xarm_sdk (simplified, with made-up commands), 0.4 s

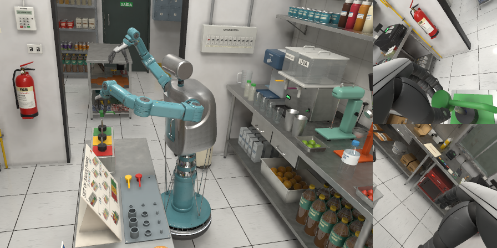R 403 -408 487, 0 0 -100, 100 0 0, 96, tips 15 -12 123, 21 106 124, 4 106 125. L 564 -104 256, -1 -1 -100, -56 83 0, 29, tips 15 -23 125, 24 -67 126, 7 -66 125. Base. Camera 731 1739 1039, -34 -84 -42, -94 34 8
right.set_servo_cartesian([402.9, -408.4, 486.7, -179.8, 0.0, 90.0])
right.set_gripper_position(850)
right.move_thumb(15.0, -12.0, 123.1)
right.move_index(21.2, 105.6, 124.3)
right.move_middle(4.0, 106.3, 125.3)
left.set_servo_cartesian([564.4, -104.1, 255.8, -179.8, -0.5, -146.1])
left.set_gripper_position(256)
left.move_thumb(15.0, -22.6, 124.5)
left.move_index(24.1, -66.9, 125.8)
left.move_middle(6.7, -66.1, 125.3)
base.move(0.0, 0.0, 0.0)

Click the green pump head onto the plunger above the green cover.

left.set_servo_cartesian([568.3, -103.2, 234.7, -180.0, -2.0, -144.6])
left.set_gripper_position(123)
left.move_thumb(19.1, -50.6, 115.5)
left.move_index(21.9, -52.3, 121.6)
left.move_middle(5.3, -53.5, 120.4)
base.move(-0.1, -0.1, 0.0)
